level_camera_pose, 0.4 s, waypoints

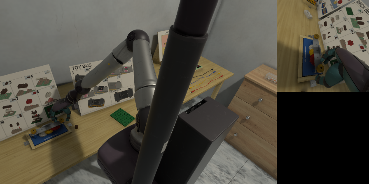R -300 789 704, -1 100 -1, -99 -1 -15, 43, tips 15 18 124, 23 76 125, 6 76 125, -10 40 66, -22 39 59. Base. Camera 1621, 9 61 79, 99 -14 0
R425697426499600499401499485043t500500500i500500500m500500500r500500500l500500500 B500500500

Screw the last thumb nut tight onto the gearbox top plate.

R425697426499600499401499485060t500492500i500509500m500509500
